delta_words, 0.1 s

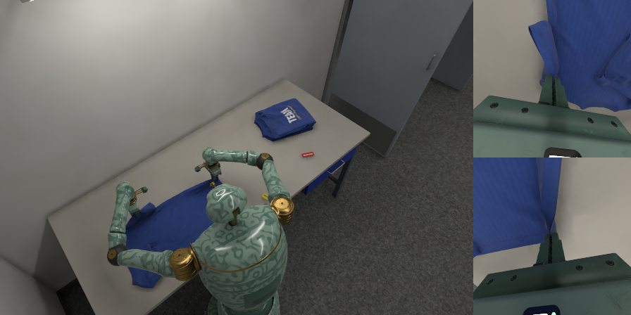R -171 1479 1058, 1 100 0, -62 0 79, 3. L -557 1429 805, -1 100 0, 47 0 -88, 3. Base. Camera 2342, -2 77 63, 100 3 0

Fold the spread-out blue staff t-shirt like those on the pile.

R right 5 up 3 near 6 tipaway 0 open 2 L right 16 up 2 near 22 ccw 5 tipright 1 close 3 B500500500
